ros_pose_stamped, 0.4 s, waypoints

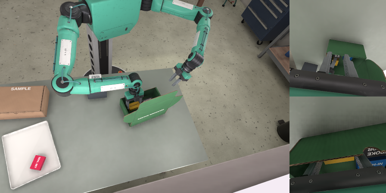R 576 -100 28, 25 -4 -97, 13 99 -1, 76. L 600 161 152, -5 -46 -88, 99 -12 1, 30. Base. Camera 976 -491 1058, -35 40 -85, 54 82 17
right_pose: {position: {x: 0.5760, y: -0.1004, z: 0.0281}, orientation: {x: 0.065, y: 0.990, z: -0.013, w: 0.128}}
right_gripper: {position: 0.0757}
left_pose: {position: {x: 0.5995, y: 0.1605, z: 0.1520}, orientation: {x: 0.728, y: 0.642, z: -0.178, w: 0.162}}
left_gripper: {position: 0.0301}
base: {forward: 0.0000, left: 0.0000, turn_left: 0.000}

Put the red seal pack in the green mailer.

right_pose: {position: {x: 0.5755, y: -0.1017, z: 0.0253}, orientation: {x: 0.066, y: 0.990, z: -0.010, w: 0.128}}
right_gripper: {position: 0.0877}
left_pose: {position: {x: 0.5995, y: 0.1602, z: 0.1522}, orientation: {x: 0.728, y: 0.642, z: -0.177, w: 0.162}}
